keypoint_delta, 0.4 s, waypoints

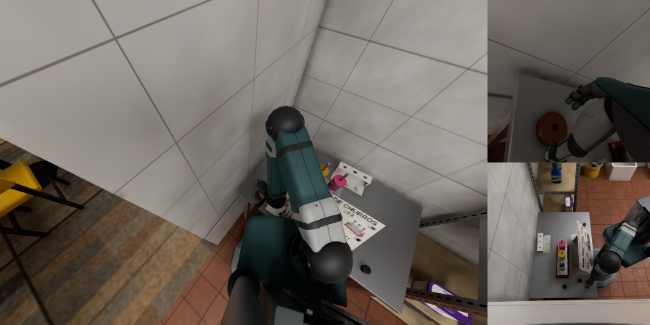R 95 879 319, 0 100 0, -27 0 96, 78, tips 15 0 124, 23 93 126, 6 93 125. Base. Camera 931, 0 86 51, 100 0 0

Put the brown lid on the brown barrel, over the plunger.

R502533499500501501500501501t500501500i500500500m500500500 B500500500
